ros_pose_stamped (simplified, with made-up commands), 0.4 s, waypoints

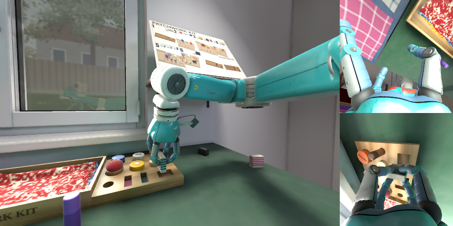R 427 -224 851, 32 -11 -94, -45 85 -26, 21, tips 0 -16 122, 16 0 123, 0 18 122, -18 0 122. L 441 251 968, 0 1 -100, 88 -47 0, 67, tips 0 40 124, 96 0 109, 0 -40 123, -96 0 109. Base. Head -36 2. Camera 152 -53 992, 81 -59 -4, -59 -81 0
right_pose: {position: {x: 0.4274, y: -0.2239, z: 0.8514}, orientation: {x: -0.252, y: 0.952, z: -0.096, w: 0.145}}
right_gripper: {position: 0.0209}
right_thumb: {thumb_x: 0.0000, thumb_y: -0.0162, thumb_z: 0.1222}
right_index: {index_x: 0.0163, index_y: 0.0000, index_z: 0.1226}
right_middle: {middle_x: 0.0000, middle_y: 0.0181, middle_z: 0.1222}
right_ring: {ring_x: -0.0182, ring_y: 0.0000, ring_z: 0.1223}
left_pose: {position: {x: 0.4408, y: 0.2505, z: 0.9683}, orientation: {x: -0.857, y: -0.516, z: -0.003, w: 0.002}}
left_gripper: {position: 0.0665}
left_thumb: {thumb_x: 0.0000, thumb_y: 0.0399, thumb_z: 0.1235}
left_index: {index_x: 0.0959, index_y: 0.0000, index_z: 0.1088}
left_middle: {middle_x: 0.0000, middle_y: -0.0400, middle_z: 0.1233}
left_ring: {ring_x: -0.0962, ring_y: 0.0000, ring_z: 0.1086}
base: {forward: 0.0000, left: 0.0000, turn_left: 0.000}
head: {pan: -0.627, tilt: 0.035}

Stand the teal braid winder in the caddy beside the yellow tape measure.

right_pose: {position: {x: 0.4336, y: -0.1963, z: 0.8477}, orientation: {x: -0.252, y: 0.952, z: -0.095, w: 0.146}}
right_gripper: {position: 0.0058}
right_thumb: {thumb_x: 0.0000, thumb_y: -0.0014, thumb_z: 0.1142}
right_index: {index_x: -0.0057, index_y: 0.0020, index_z: 0.1106}
right_middle: {middle_x: -0.0010, middle_y: -0.0048, middle_z: 0.1092}
right_ring: {ring_x: 0.0048, ring_y: 0.0020, ring_z: 0.1093}
left_pose: {position: {x: 0.4407, y: 0.2505, z: 0.9685}, orientation: {x: -0.857, y: -0.516, z: -0.003, w: 0.002}}
left_gripper: {position: 0.0662}
left_thumb: {thumb_x: 0.0000, thumb_y: 0.0400, thumb_z: 0.1235}
left_index: {index_x: 0.0961, index_y: 0.0000, index_z: 0.1086}
left_middle: {middle_x: 0.0000, middle_y: -0.0401, middle_z: 0.1232}
left_ring: {ring_x: -0.0958, ring_y: 0.0000, ring_z: 0.1084}
